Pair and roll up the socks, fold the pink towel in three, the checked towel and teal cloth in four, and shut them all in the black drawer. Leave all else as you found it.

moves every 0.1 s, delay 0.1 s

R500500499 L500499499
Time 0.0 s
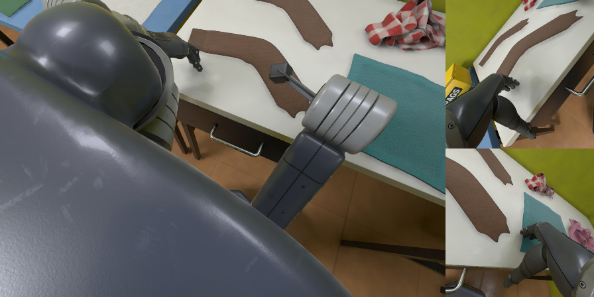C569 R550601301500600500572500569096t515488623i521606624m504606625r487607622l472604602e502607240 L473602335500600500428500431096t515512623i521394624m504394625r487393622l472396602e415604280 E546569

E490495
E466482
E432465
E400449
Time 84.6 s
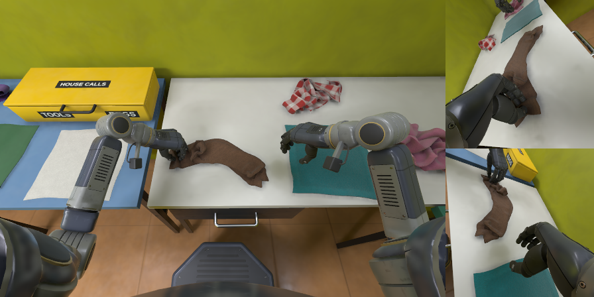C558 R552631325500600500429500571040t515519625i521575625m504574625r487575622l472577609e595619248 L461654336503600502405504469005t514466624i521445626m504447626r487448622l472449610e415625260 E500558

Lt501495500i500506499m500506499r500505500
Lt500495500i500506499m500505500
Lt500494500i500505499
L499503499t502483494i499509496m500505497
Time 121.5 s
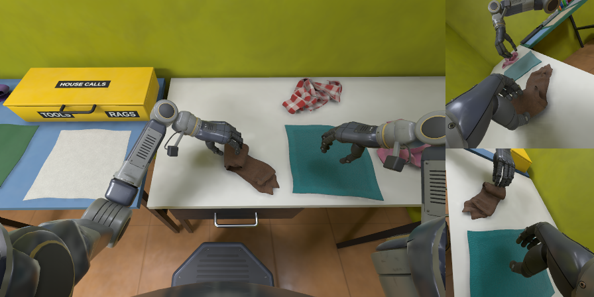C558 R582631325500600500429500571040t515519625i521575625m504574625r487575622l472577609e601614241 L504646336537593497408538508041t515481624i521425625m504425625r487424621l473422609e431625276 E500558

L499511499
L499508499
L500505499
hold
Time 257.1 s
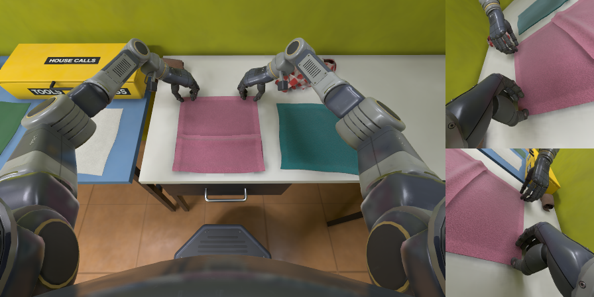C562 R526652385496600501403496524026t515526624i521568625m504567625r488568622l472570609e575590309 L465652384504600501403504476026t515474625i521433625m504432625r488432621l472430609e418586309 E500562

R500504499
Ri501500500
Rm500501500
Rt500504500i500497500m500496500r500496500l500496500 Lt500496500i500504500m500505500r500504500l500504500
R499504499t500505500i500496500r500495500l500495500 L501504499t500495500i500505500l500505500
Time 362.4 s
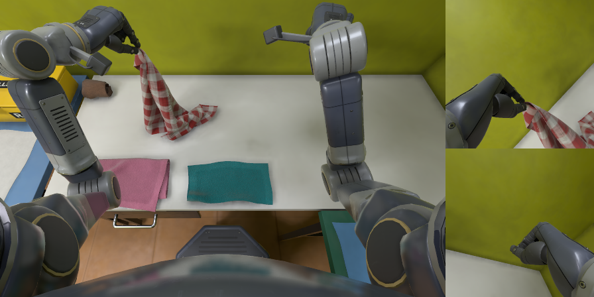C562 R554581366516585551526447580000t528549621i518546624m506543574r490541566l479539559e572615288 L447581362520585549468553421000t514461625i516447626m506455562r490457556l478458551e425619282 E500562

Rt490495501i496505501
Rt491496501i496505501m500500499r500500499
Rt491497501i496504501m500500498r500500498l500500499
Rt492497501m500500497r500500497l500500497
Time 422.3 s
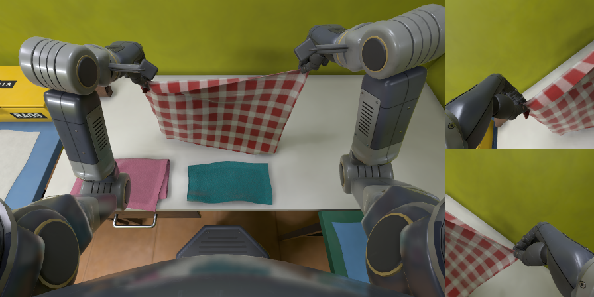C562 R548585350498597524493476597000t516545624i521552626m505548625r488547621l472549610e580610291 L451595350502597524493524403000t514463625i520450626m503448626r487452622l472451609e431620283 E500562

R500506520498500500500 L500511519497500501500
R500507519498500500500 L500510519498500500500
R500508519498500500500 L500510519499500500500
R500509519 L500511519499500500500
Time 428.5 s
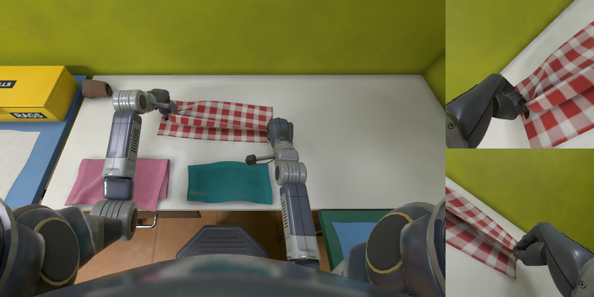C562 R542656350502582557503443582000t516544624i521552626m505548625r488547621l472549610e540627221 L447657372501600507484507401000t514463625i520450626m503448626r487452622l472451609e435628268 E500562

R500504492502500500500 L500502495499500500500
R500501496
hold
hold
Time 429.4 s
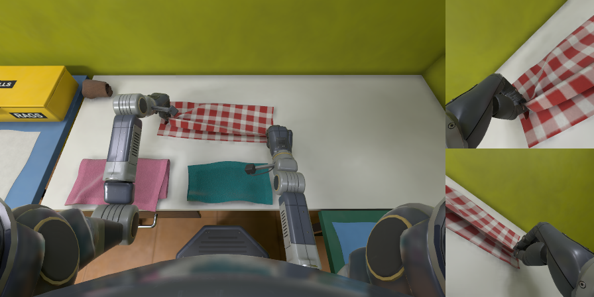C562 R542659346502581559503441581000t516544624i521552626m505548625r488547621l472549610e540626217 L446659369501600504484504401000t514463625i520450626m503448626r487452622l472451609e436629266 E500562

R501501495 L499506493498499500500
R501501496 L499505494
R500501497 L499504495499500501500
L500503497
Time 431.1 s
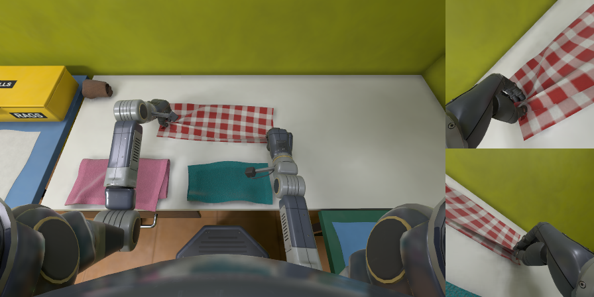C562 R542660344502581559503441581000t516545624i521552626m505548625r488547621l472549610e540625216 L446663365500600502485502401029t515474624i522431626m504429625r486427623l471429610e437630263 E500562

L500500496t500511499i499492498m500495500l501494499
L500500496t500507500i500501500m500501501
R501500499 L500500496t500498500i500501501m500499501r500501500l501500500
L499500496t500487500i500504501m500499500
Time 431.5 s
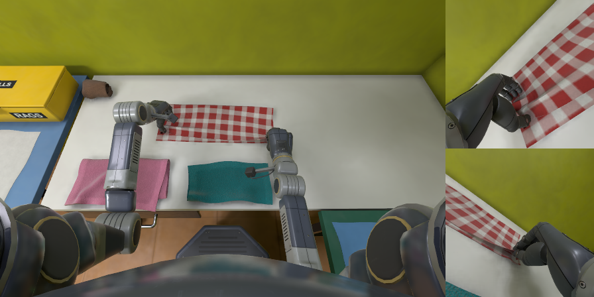C562 R542660344502581559503441581000t516545624i521552626m505548625r488547621l472549610e540625216 L446663363500600502485502401051t515487624i521421625m504422625r488424622l472422609e437630261 E500562

L499500496t501477497i500507499m500502499
L500500497t502472494i500512499m500506499
L500500497t501483496i500508499m500506499r500502500l500502500
L500499496t500496500m500505500r500504500l500504500
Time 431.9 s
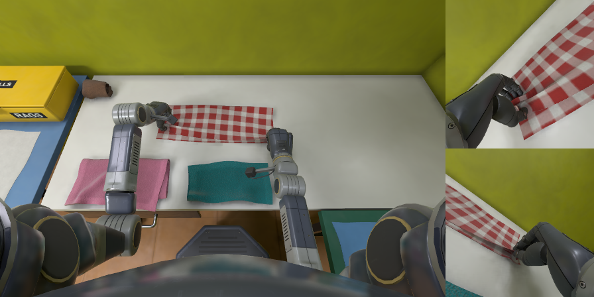C562 R542660344502581559503441581000t516545624i521552626m505548625r488547621l472549610e541625216 L445663362500600502485502401019t516461620i521430624m504424624r488425622l472423609e438630260 E500562

L500499496t499505502r500506500l500506500
L500499496t499507503i500499501
Lt500506502r500504500l500504500
Lt500505502i500498501
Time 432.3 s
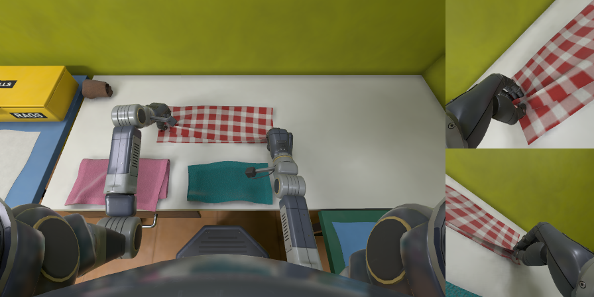C562 R542660344502581559503441581000t516545624i521552626m505548625r488547621l472549610e541625216 L445663361500600502485502401020t515464622i521431625m504427624r488431622l472429609e438631259 E500562

hold
Lt500503501
Lm500500501r500501500
Rt502522489i498484493m500496497r500501501l500501500 Lt500503501i500499500
Rt501508496i499495498m500504499r499508501l499506500 Ll500501500
Rt500491500i501507499m500513500r499517502l499518501
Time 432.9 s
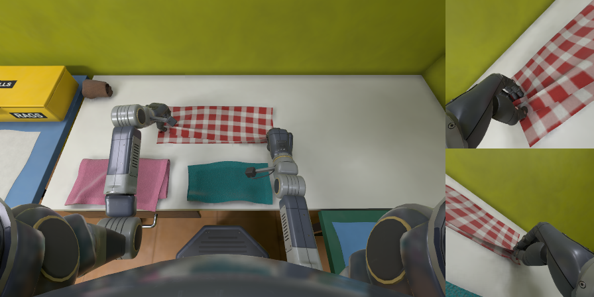C562 R542660344502581559503441581000t515545624i518554626m504548625r488548622l472549610e541625216 L445663361500600502485502401025t515469624i521429625m504428625r488433622l472431609e438631259 E500562

Rt500483501i502508499m500513500r500513500l500517500 L500500499
Rt499482501i502514500m500514501r501508499
Rt499489501i501509500m500507501r501505499l501504499
Rt500497500i501503499
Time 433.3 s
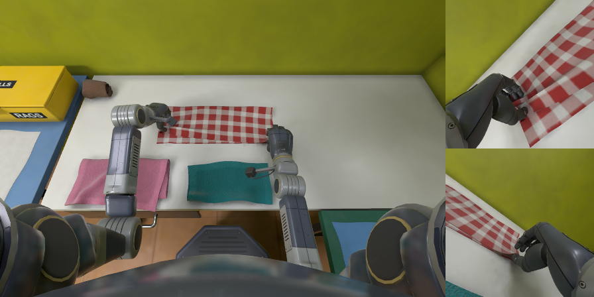C562 R542660344502581559503441581021t515529624i521565626m504564625r488563622l472567610e540625216 L445663361500600502485502401026t515469624i521429625m504428625r488433622l472431609e438631259 E500562

Ri500499499
Ri500499500
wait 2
R500498495499500500500 L500497499
R501496490 L500493499
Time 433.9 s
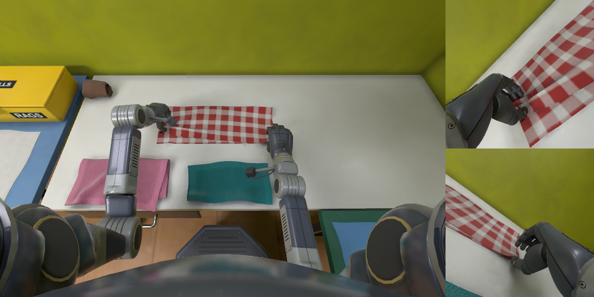C562 R542660344502581559503441581023t515528624i521566625m504566625r488566622l472568609e540625216 L445663361500600502485502401025t515469624i521429625m504428625r488433622l472431609e438631259 E500562

R501492487497500500500 L500487499
R501489486496499500500 L500483499t500512500i500495500m500496500r500490500l500490500
R501486489494496500500 L502481500500503500500
R500483494493493500500 L503481501500505500500t500510500i500496500
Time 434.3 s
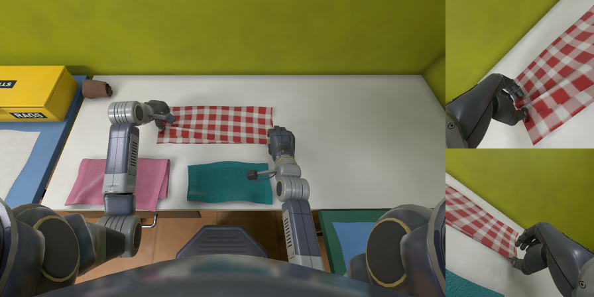C562 R543656339501584555502445584023t515528624i521566625m504566625r488566622l472568609e543623211 L445657360500600502485502401035t515476624i521426625m504426625r488428622l472426610e438630261 E500562

R499481497493493499500 L504482502500506500500
R498482498493494499500 L504484502500505500500
R499486498495495500500 L503488501500503500500
R499490499497496500500 L502492501500502500500
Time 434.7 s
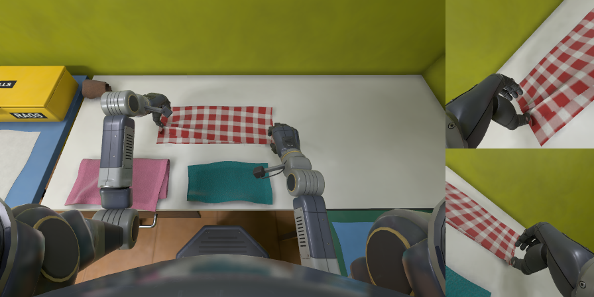C562 R542649337497589545493454589023t515528624i521566625m504566625r488566622l472568609e548625214 L447650361500600502477502403044t515483624i521424625m504424625r488423622l472422609e436629265 E500562

R499494499 L501496500
hold
L500499499
hold
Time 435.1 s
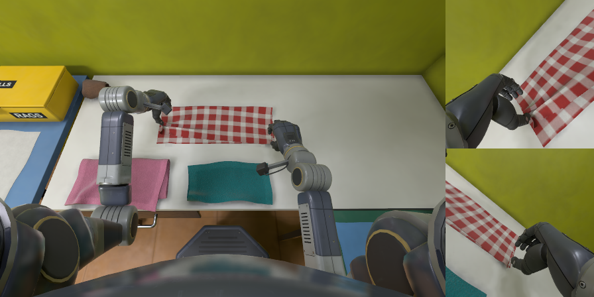C562 R541647337496590544490456589023t515528624i521565625m504566625r488566622l472568609e549626215 L447648362500600502476502403044t515483624i521424625m504424625r488423622l472422609e435629266 E500562

Rt500496500i500504500m500504500r500505500l501505500 L500499499500501500500t500504500i500496500m500496500r500496500l500496500
R499500501499498500500t500487500i500513500m500513500r500511500l500513500 L503498501500503500500t500509500i500491500m500491500r500491500l501491500
R496498502498494499500t500481500i500519500m500517500r500517500l500517500 L505497503500506500500
R493497504497490498500m500515500l501512500 L509497505500510500500
R490496506497487498500r500509500 L512496507500513500500l500499500
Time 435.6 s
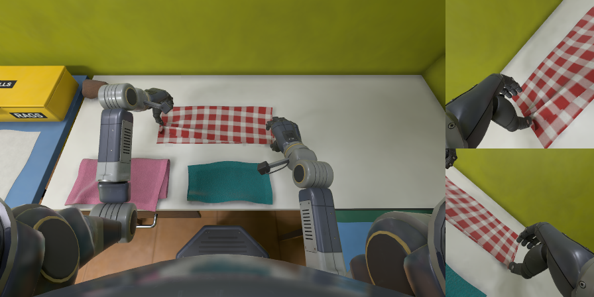C562 R540647338494591541482459589057t515511624i521583625m504582626r488582622l472585610e550627219 L449648363500600502467502406060t515491624i521415625m504415625r488415622l473413609e434628268 E500562

R488496506496485498500l500503500 L514496508500514500500
R487496506496485498500 L515496507500514500500
R487497506496485497500 L515497506500514500500
R487497505496486497500 L515497506500515500500
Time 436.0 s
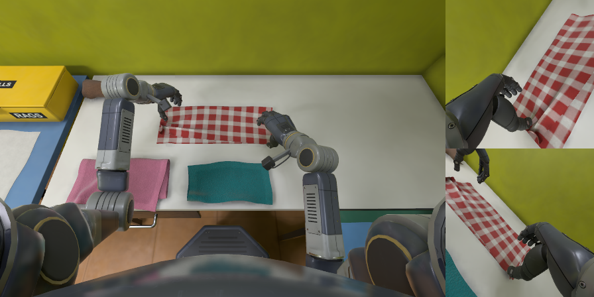C562 R534646341489594533461465585062t515508624i521585625m504586625r488586622l472588610e551631230 L456646367500600501447501415061t515492624i521415625m504415625r488415622l473412609e432625275 E500562

R486497505496486498500 L515497506500515500500
R485498505496485498500 L515498506500514500500
R485498505496485497500 L516498506500514500500
R484498505495486497500 L516498506500514500500
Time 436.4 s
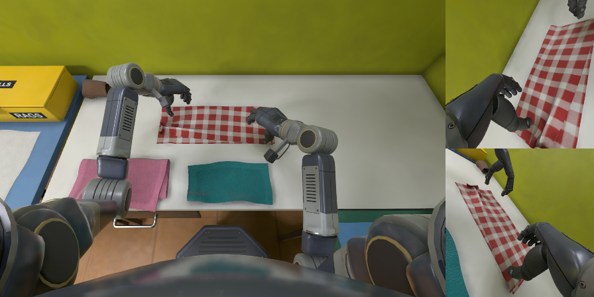C562 R527645343486596524441472576062t515508624i521585625m504586625r488586622l472588610e551632242 L462645370500600501430501429061t515492624i521415625m504415625r488415622l473412609e431621282 E500562

R484499505495486498500 L516499505500514500500
R484499505496485498500 L517499504500514500500
R483499505496485498500 L517499504500514500500
R482499504496486498500 L517499504500514500500
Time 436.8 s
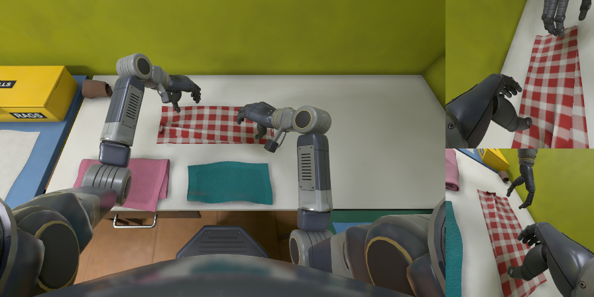C562 R520645345485598514425480563062t515508624i521585625m504586625r488586622l472588610e551632255 L470645372500600500416500446061t515492624i521415625m504415625r488415622l473412609e431617289 E500562

R482500504498486496500 L517500504500514500500
R481501503499485496500 L518501503501513500500
R480503503500485496500 L518503503502512500500
R480505503500486495500 L518504503503512500500
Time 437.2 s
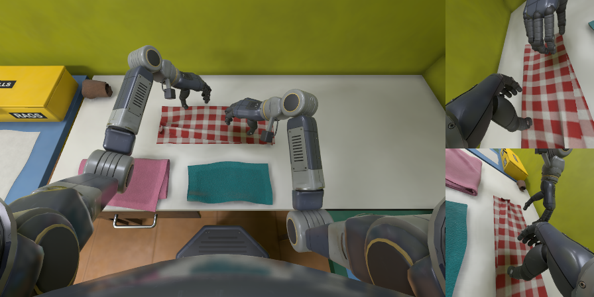C562 R512646347489599509412486545062t515508624i521585625m504586625r488586622l472588610e551630265 L477646374500600501407501464061t515492624i521415625m504415625r488415622l473412609e434613295 E500562

R478507503500486495500 L519506502502513501500
R478509502501486495500 L520508502502513501500
R477511502501486495500 L520510502502512500500
R477511502501486495500 L520510502502512500500
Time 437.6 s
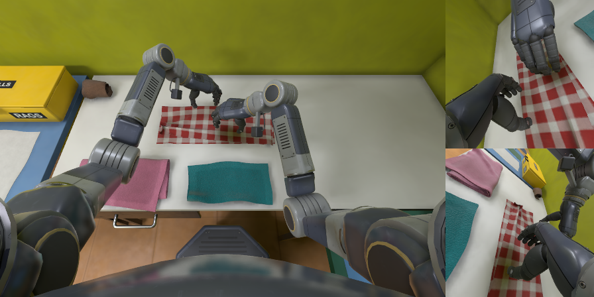C562 R502650348495600507403494525062t515508624i521585625m504586625r488586622l472588610e549627273 L486650375500600504402500482061t515492624i521415625m504415625r488415622l473412609e438609299 E500562

R479510502501487496500 L518509501502511500500
R481509501500489497500 L516508500502509500500
R486506501500492498500 L512505500501507500500
R491503500500494498500 L508503500501505500500
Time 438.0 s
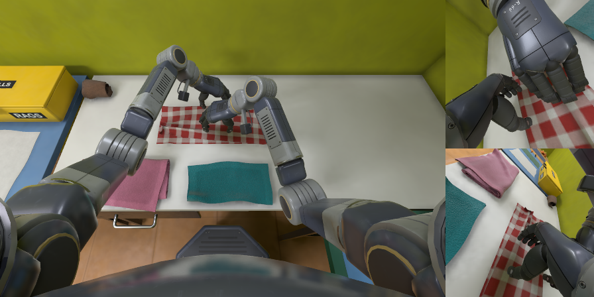C562 R494654350500600507400499508062t515508624i521585625m504586625r488586622l472588610e547624279 L493654376500600506400500497061t515492624i521415625m504415625r488415622l473412609e443605303 E500562

R496502499
R499500499
hold
hold
R500502499 L500503499
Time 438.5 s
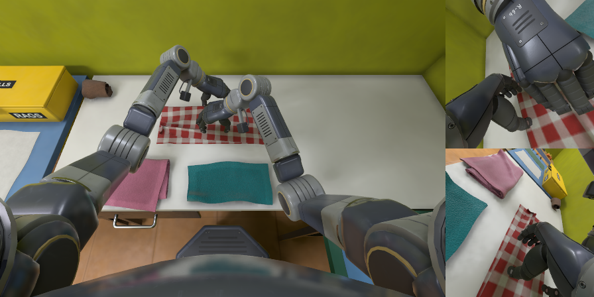C562 R493654350500600507400500505062t515508624i521585625m504586625r488586622l472588610e546623280 L494654376500600507400500499061t515492624i521415625m504415625r488415622l473412609e443605304 E500562

R500506500 L500507499
R500511500 L500511498
R500514500 L500514498
R500514499 L500514499
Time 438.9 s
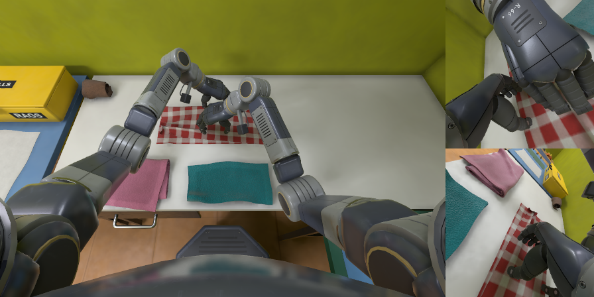C562 R493657350500600507400500505062t515508624i521585625m504586625r488586622l472588610e546624280 L494657376500600507400501499061t515492624i521415625m504415625r488415622l473412609e444605303 E500562

R500511499 L500512499
R501508499 L500508499
R500505500 L500505499
R500502500
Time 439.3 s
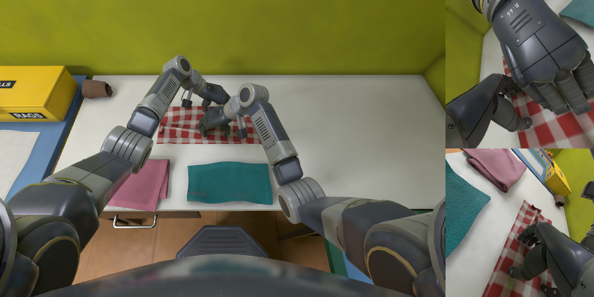C562 R493663350500600507400500505063t515508624i521585625m504586625r488586622l472588610e546624279 L494663376501600507400501499061t515492624i521415625m504415625r488415622l473412609e445605303 E500562

hold
Li500499500
R501502499
Rt499506500i500496500m500496500r500496500l500497500 Lt500495500i500504500m500504500r500504500l500503500
Ri500495500m500495500r500495500l500496500 Li500505500m500505500r500505500l500504500
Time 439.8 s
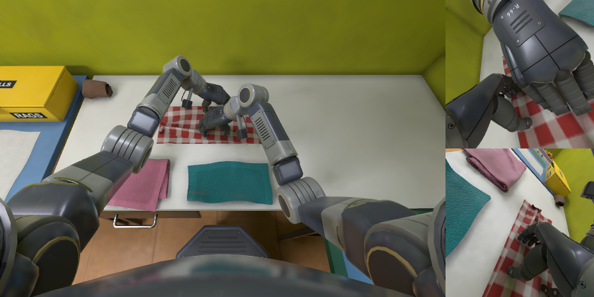C562 R493663351500600507400500506062t515508624i521585625m504585625r488585622l472586610e546624279 L494663377501600507400501499061t515492624i521416625m504416625r488415622l473413610e445605304 E500562

Rt500506500i500495500m500495500 Lt500495500i500505500m500505500r500505500l500504500
Rt500505500i500495500m500495500r500495500l500497499 Lt500495500i500505500m500505500r500505500l500504500
Rt500505500i500495500m500495500r500495500l500497500 L499502498i500505500m500505500r500505500l500504500
Ri500495500m500495500r500495500l500496500 Lt500496500i500505500m500505500r500505500l500503500
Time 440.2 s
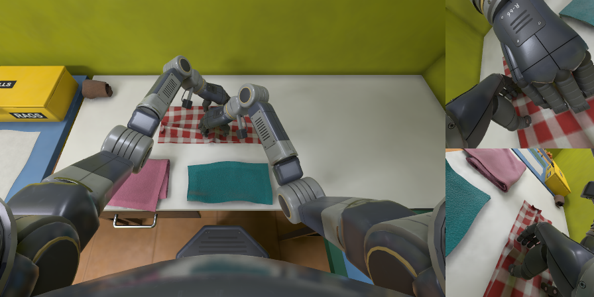C562 R493663351500600507400500506051t514513624i521580625m504578626r488578622l472581609e546624279 L494663377501600507400501499050t515487624i521420625m504422626r488422622l473419610e445605304 E500562

Rt501504500i500495500m500495500r500494500l500495500 Lt500496500i500505500m500505500r500505500l500503500
R500502499500500500500t501504500i500495500m500495500r500494500 Lt500495500i500505500m500505500r500505500l500504500
Rt501505500i500495500m500495500r500494500l500496500 Li500505500m500506500r500506500
Ri500495500m500495500r500494500l500495500 Lt500495500i500505500m500506500r500506500l500503500
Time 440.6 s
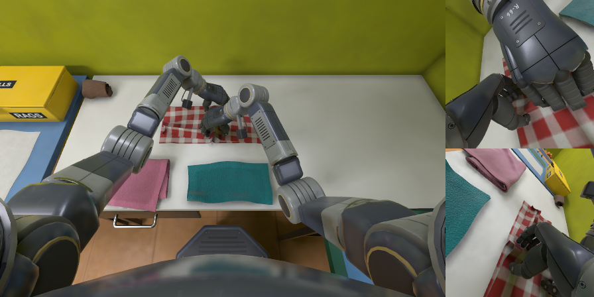C562 R493663351500600507400500506043t515516624i521575625m504573626r488572622l472577609e546624279 L494663377501600507400501499042t515483624i521424625m504428626r488428622l473423609e445605304 E500562

Rt500505500i500495500m500495500r500494500l500495500 Lt500495500i500505500m500506500r500506500l500504500
Rt500505500i500495500m500494500r500494500l500495500 Lt500495500i500505500m500506500r500506500
Rt500505500i500495500m500494500r500494500l500495500 Lt501495500i500505500m500506500r500506500l500504500
Rt500505500i500495500m500494500r500494500l500495500 Lt501495500i500505500m500506500r500506500l500504500
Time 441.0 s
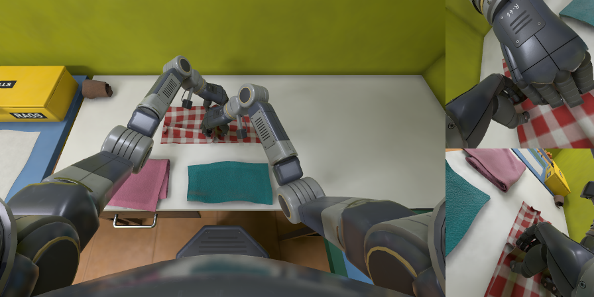C562 R493663351500600507400500506032t514520624i521569625m504565626r488563622l472570609e546624279 L494663377501600507400501499030t515478625i521430625m504436626r488437622l472428610e445605304 E500562

Rt501505500i500495500m500494500r500494499l500495500 Lt500495500i500505500m500506500r500506500l500505500
Rt501506500i500495500m500494500r500494499l500495500 Lt500494500i501505500m500506500r500506500l500505500
Rt501506500i500495500m500494500r500494500l500495500 Lt500494500i501505500m500506499r500506500l500506500
Rt500506500i500495500m500494499l501494500 Lt500494500i500505500m500506499r500506500l500506500
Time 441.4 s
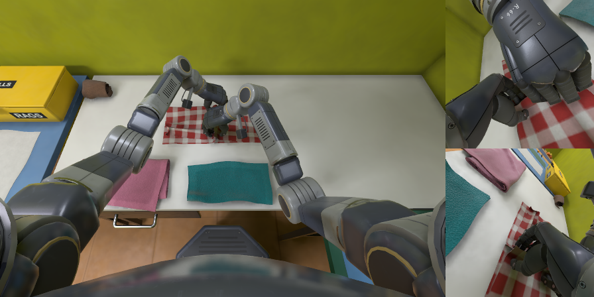C562 R493663351500600507400500506021t515525625i521563626m504558626r488556621l472563609e546624279 L494663377501600507400501499019t515473625i521435625m504443626r488444622l472434610e445605304 E500562

Rt500507500i500495500m500494499r500495500l501494500 Lt500493500i500505500m500506500r500506499l500506500
Rt500507500i500494500m500494500r500495500l500494500 Lt500493500i500506500m500505500r500506499l500506500
Rt501508500i500494500m500494500r500495500l500495500 Lt500492500i500506500m500506500r500505500l500506500
Rt501509499i500494499m500494499r500496500l500495500 Lt500492499i500506499m500506499l500506500
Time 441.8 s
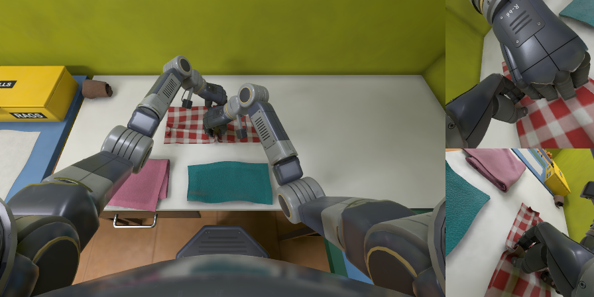C562 R493662351500600507400500506010t514530625i521557626m504552626r488550622l472556609e546624279 L494663377501600507400501499007t515467625i521441626m504449626r488451622l472442610e445605304 E500562

Rt501509499i500493499m500494499l500494500 Lt500491499i500507499l500506500
Rt501504499i500494500l500495500 Lt500495499i500506500l501506500
Ri500495500m500498499 Li500505500m500502499l501505499
Ri500494498 Li500507499
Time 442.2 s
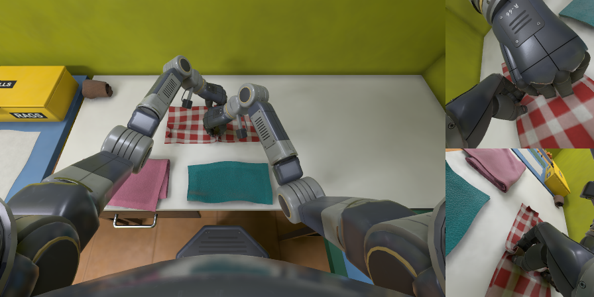C562 R493662351500600507400500506005t514531625i521552626m504550627r488547622l472550609e546624279 L494662377501600507400501499002t515466626i521446626m504450626r488453622l472450609e445605304 E500562

Rt502517495i500493497m501494497 Lt500494499i500505499
Rt503528490i499489495m501491496 Lt501482495i499508497m501505498
Rt505537484i498486492m501488494 Lt503470489i498514494m501509496
Ri498486493 Lt504463483i498518492m501512494
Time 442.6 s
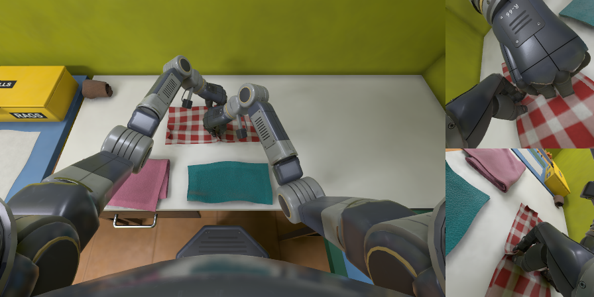C562 R492662351500600507400499506001t514533625i522549625m504549626r488547622l472549609e546624279 L494663377501600507400501499000t515464626i521448626m504450627r488453622l473451609e445605304 E500562

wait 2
Rt504534485 Lt504464483
hold
R501500498 L499499499
R501495498 L499494499
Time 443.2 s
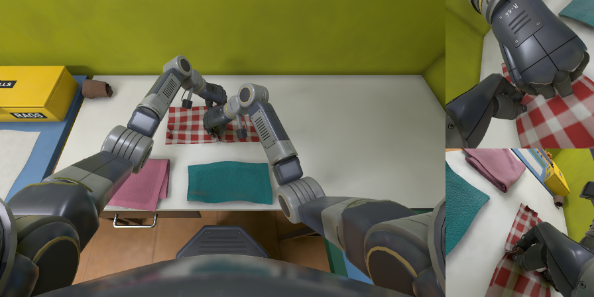C562 R493662351500600507400500506000t515535625i523550625m504550627r488547622l472549609e546624279 L494662377501600507400501499000t515463626i520448626m505450627r488453622l473451609e445605304 E500562

R501487498 L499486499e494498502
R501479498 L500478499i499519491
R501476497 L500475498
R500476498 L500475498t504464483
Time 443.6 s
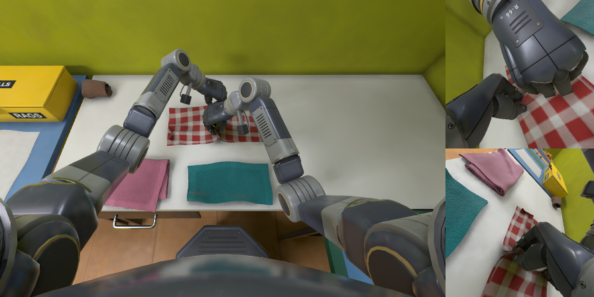C562 R493654350500600507400500505000t515535625i523550625m504550627r488548622l472549609e546623280 L494654376500600507400501499000t515463626i522448626m505450627r488453622l473451609e442605303 E500562

R500477499 L500476498
R501477498 L501477499
R501477497 L501477498
R501477497 L501476497
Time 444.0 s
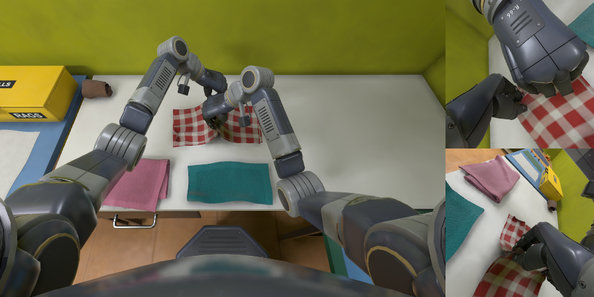C562 R493646350500600507400500506000t515535625i523550625m504550627r488548622l472549609e546622282 L494646376500600507400501499000t516463626i522448626m505450627r488453622l473451609e441604304 E500562

R502477496 L501476496
R503477495 L502476495
R503476495 L503477495
R503477495 L503477495
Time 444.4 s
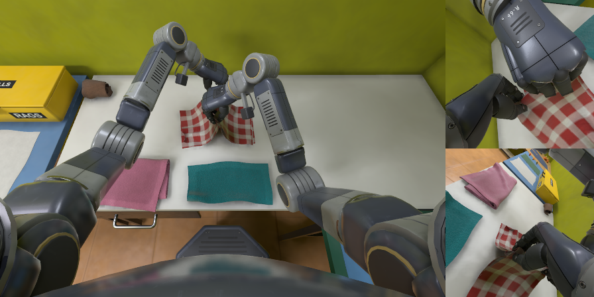C562 R494634348500600507400500506000t515535625i523550625m504550627r488548622l472549609e546620285 L495634374500600507400501499000t516463626i522448626m505449627r488453622l473451609e440602305 E500562

R503478494 L504477494
R504477494 L504477494
R504477494 L504478494
R504478493 L504478493
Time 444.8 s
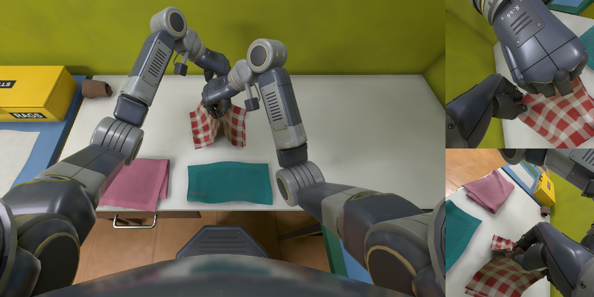C562 R495626346500600507400500506000t515535625i523550625m504550627r488548622l472549609e546619287 L496626372500600507400500499000t516463626i522448626m505449627r488453622l473451609e440601306 E500562

R505479493 L505479493
R507479492 L507479493
R508479492 L508479492
R509480491 L509479491e500492505
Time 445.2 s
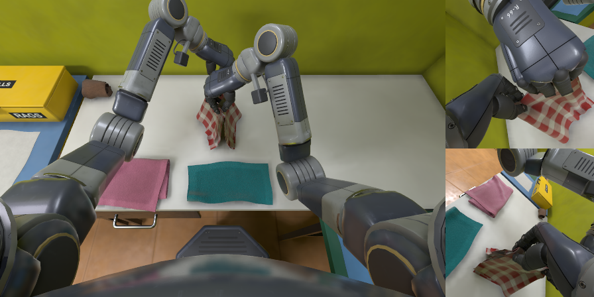C562 R498615343500600507400500506000t515535625i523550625m504550627r488548622l472549609e545616291 L499615369500600507400501499000t516463626i522448626m505449627r488453622l473451609e441598308 E500562

R508482491 L508481491
R507484492e506495507 L507484493
R506488494e510495507 L506489494
R505492496e508497505 L504493496
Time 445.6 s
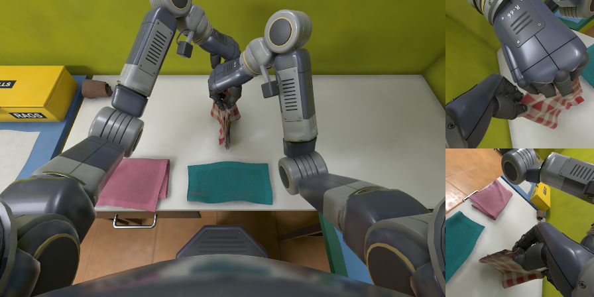C562 R501609340500600507400500506000t515535625i523550625m504550627r488548622l472549609e547615293 L502609367500600507400501499000t516463626i522448626m505449627r488453622l473451609e442596310 E500562

Re504498503 L502496497
hold
L500499499
hold
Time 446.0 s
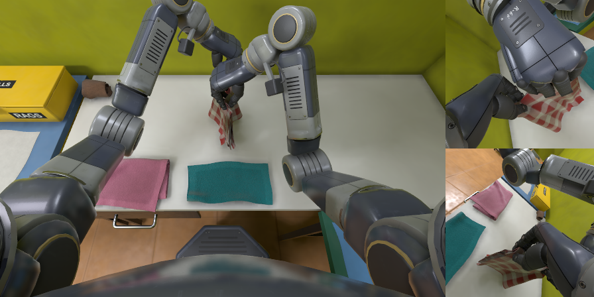C562 R502608340500600507400500506000t515535625i523550625m504550627r488548622l472549609e549614294 L503608366500600507400500499000t516463626i522448626m505449627r488453622l473451609e442596310 E500562

hold
hold
hold
hold
